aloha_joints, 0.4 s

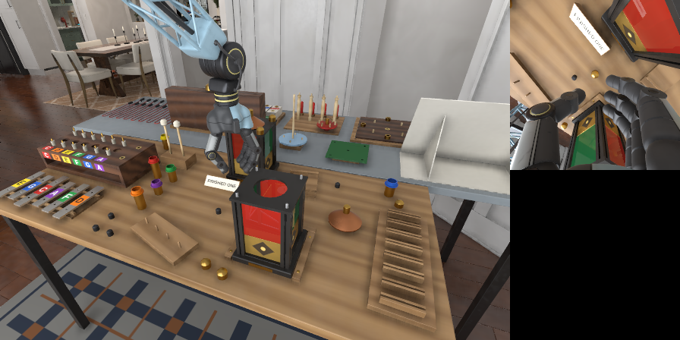R joints -10 36 -26 101 20 47 27, 726 -110 149, 1 -1 -100, 61 -79 1, 33, tips 0 -29 176, 30 27 178, 0 27 178, -30 27 178. Torso joints 481. Base. Camera 99 -362 541, 81 25 -53, 27 -96 -4
[-0.171, 0.630, -0.450, 1.756, 0.347, 0.826, 0.477, 0.22, 0.000, -0.029, 0.176, 0.030, 0.027, 0.178, 0.000, 0.027, 0.178, -0.030, 0.027, 0.178, 0.481, 0.000, 0.000, 0.000]

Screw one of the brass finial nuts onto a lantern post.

[-0.143, 0.695, -0.413, 1.776, 0.382, 0.738, 0.450, 0.22, 0.000, -0.029, 0.176, 0.030, 0.028, 0.179, 0.000, 0.028, 0.178, -0.030, 0.028, 0.179, 0.481, 0.000, 0.000, 0.000]
